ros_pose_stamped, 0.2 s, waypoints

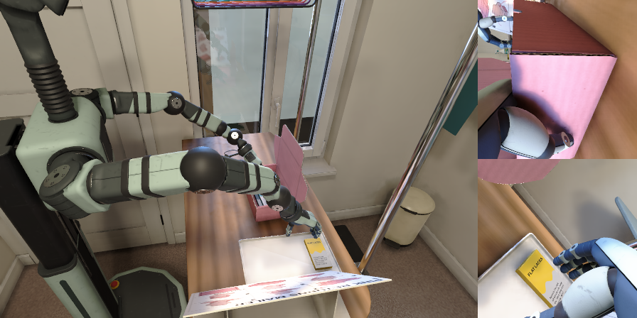R 637 -298 948, -1 0 -100, 98 -21 -1, 67, tips 13 -1 105, 18 79 106, 3 80 105, -11 80 102. L 672 65 884, 56 -14 -82, 7 99 -13, 4, tips 7 -30 104, 17 -46 104, 4 -48 104, -11 -50 102. Base. Camera 246 -749 1661, 29 74 -60, 93 -36 1
right_pose: {position: {x: 0.6371, y: -0.2982, z: 0.9479}, orientation: {x: -0.777, y: -0.629, z: 0.007, w: 0.004}}
right_gripper: {position: 0.0674}
right_thumb: {thumb_x: 0.0126, thumb_y: -0.0007, thumb_z: 0.1050}
right_index: {index_x: 0.0176, index_y: 0.0789, index_z: 0.1057}
right_middle: {middle_x: 0.0033, middle_y: 0.0796, middle_z: 0.1053}
right_ring: {ring_x: -0.0106, ring_y: 0.0804, ring_z: 0.1023}
left_pose: {position: {x: 0.6721, y: 0.0647, z: 0.8844}, orientation: {x: 0.014, y: 0.953, z: -0.070, w: 0.294}}
left_gripper: {position: 0.0041}
left_thumb: {thumb_x: 0.0069, thumb_y: -0.0301, thumb_z: 0.1037}
left_index: {index_x: 0.0170, index_y: -0.0458, index_z: 0.1036}
left_middle: {middle_x: 0.0042, middle_y: -0.0479, middle_z: 0.1036}
left_ring: {ring_x: -0.0106, ring_y: -0.0501, ring_z: 0.1020}
base: {forward: 0.0000, left: 0.0000, turn_left: 0.000}

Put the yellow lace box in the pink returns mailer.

right_pose: {position: {x: 0.6697, y: -0.3262, z: 0.9318}, orientation: {x: -0.780, y: -0.626, z: 0.002, w: 0.003}}
right_gripper: {position: 0.0677}
right_thumb: {thumb_x: 0.0127, thumb_y: -0.0013, thumb_z: 0.1050}
right_index: {index_x: 0.0175, index_y: 0.0792, index_z: 0.1057}
right_middle: {middle_x: 0.0032, middle_y: 0.0798, middle_z: 0.1053}
right_ring: {ring_x: -0.0107, ring_y: 0.0802, ring_z: 0.1023}
left_pose: {position: {x: 0.6723, y: 0.0648, z: 0.8842}, orientation: {x: 0.014, y: 0.953, z: -0.071, w: 0.295}}
left_gripper: {position: 0.0003}
left_thumb: {thumb_x: 0.0119, thumb_y: -0.0483, thumb_z: 0.0967}
left_index: {index_x: 0.0168, index_y: -0.0389, index_z: 0.1006}
left_middle: {middle_x: 0.0042, middle_y: -0.0419, middle_z: 0.1006}
left_ring: {ring_x: -0.0101, ring_y: -0.0465, ring_z: 0.1000}
base: {forward: 0.0001, left: 0.0000, turn_left: 0.000}
